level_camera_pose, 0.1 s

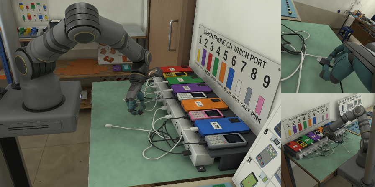R 0 457 710, 28 93 -24, -66 0 -75, 5, tips 14 26 91, 15 50 92, 6 38 54. Base. Camera 502, 1 46 89, 100 -1 0
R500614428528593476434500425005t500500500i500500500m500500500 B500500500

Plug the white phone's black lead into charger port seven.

R504614427533593482452500412000t500507498i501494497m500499500
